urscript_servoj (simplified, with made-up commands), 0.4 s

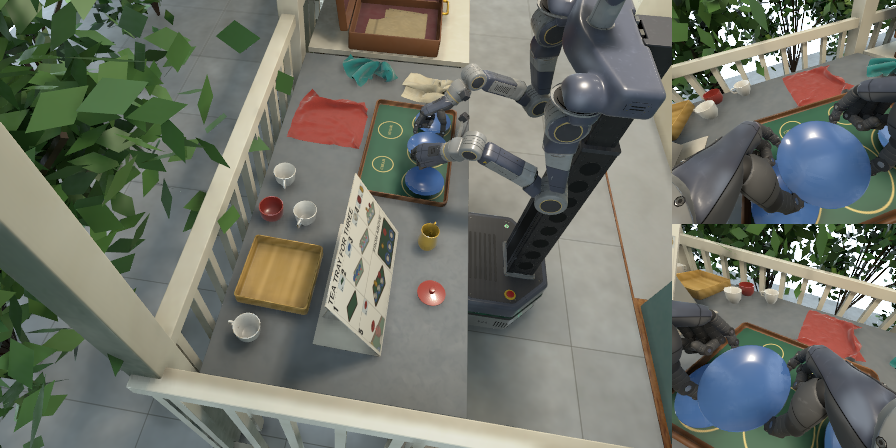R joints -8 -7 -13 120 4 -71 30, 393 -32 113, 0 43 -91, 100 -1 0, 49, tips 14 3 124, 15 89 125, 6 44 73, -10 40 65, -22 39 58. L joints -3 -9 -4 122 16 -72 16, 394 80 112, -1 -43 -90, -100 0 1, 49, tips 14 -2 124, 14 -89 125, 6 -44 73, -10 -40 64, -21 -39 58. Torso joints 632. Base. Camera 511 1191 1270, 10 -56 -82, -99 -17 0
right: servoj([-0.1462, -0.1158, -0.2233, 2.0995, 0.0785, -1.2341, 0.5204])
right: rq_move(126)
right: set_thumb([0.014, 0.003, 0.124])
right: set_index([0.015, 0.089, 0.125])
right: set_middle([0.006, 0.044, 0.073])
right: set_ring([-0.010, 0.040, 0.065])
right: set_little([-0.022, 0.039, 0.058])
left: servoj([-0.0565, -0.1589, -0.0657, 2.1292, 0.2769, -1.2647, 0.2829])
left: rq_move(125)
left: set_thumb([0.014, -0.002, 0.124])
left: set_index([0.014, -0.089, 0.125])
left: set_middle([0.006, -0.044, 0.073])
left: set_ring([-0.010, -0.040, 0.064])
left: set_little([-0.021, -0.039, 0.058])
set_torso([0.632])
set_base([0.000, 0.000, 0.0000])

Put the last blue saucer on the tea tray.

right: servoj([-0.1527, -0.1094, -0.2323, 2.0950, 0.0670, -1.2356, 0.5333])
right: rq_move(130)
right: set_thumb([0.015, 0.004, 0.124])
right: set_index([0.015, 0.088, 0.125])
right: set_little([-0.021, 0.039, 0.058])
left: servoj([-0.0526, -0.1604, -0.0604, 2.1272, 0.2872, -1.2640, 0.2738])
left: rq_move(130)
left: set_thumb([0.015, -0.003, 0.124])
left: set_index([0.015, -0.087, 0.125])
left: set_little([-0.021, -0.039, 0.059])
set_base([-0.002, -0.057, -0.0395])
